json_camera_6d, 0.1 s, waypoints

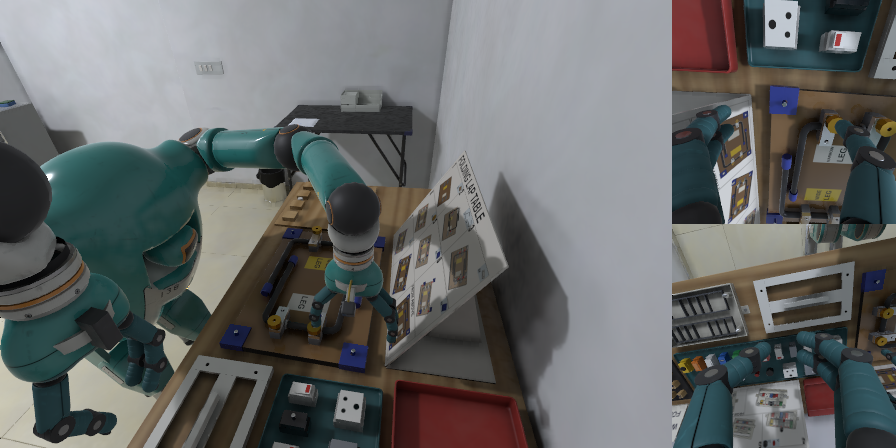R -217 176 339, 4 83 55, 30 -53 79, 28, tips 0 -23 146, 12 22 146, -12 22 147. L 31 175 579, 3 84 55, -98 -8 18, 116, tips 0 67 146, 12 -66 147, -12 -66 147. Base. Camera 563, -4 -83 -55
{"right": {"position": [-0.217, 0.176, 0.339], "rotation": [-0.952, -0.134, 0.275, 0.303, -0.535, 0.789], "gripper": 0.028, "thumb": [0.000, -0.023, 0.146], "index": [0.012, 0.022, 0.146], "middle": [-0.012, 0.022, 0.147]}, "left": {"position": [0.031, 0.175, 0.579], "rotation": [-0.190, 0.543, -0.818, -0.981, -0.079, 0.176], "gripper": 0.116, "thumb": [0.000, 0.067, 0.146], "index": [0.012, -0.066, 0.147], "middle": [-0.012, -0.066, 0.147]}, "base": [0.000, 0.000, 0.000]}

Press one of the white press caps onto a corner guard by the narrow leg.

{"right": {"position": [-0.218, 0.176, 0.340], "rotation": [-0.953, -0.135, 0.273, 0.301, -0.541, 0.785], "gripper": 0.027, "thumb": [0.000, -0.023, 0.146], "index": [0.012, 0.022, 0.146], "middle": [-0.012, 0.022, 0.147]}, "left": {"position": [0.031, 0.146, 0.602], "rotation": [-0.206, 0.546, -0.812, -0.978, -0.092, 0.186], "gripper": 0.100, "thumb": [0.000, 0.059, 0.146], "index": [0.012, -0.055, 0.147], "middle": [-0.012, -0.055, 0.147]}, "base": [0.000, 0.000, 0.000]}
